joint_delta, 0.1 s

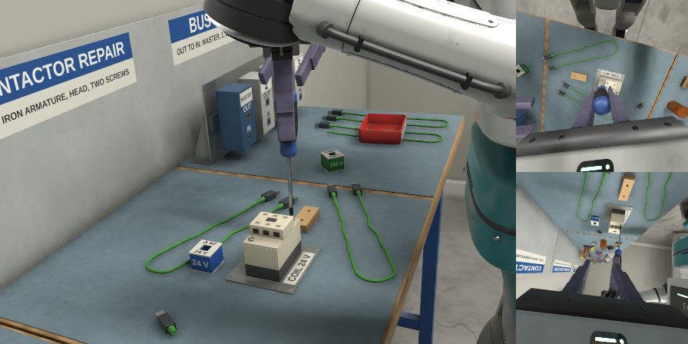R joints 102 78 -96 115 -33 50 119, 431 -145 260, 17 89 -42, -98 19 0, 55. L joints 111 13 -88 94 -69 95 -86, 394 -1 218, 0 0 -100, -21 98 0, 29. Torso joints 387. Base. Camera 218 734 478, 27 -88 -40, -96 -26 -7

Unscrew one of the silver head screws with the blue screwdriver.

L479500522501483517237471
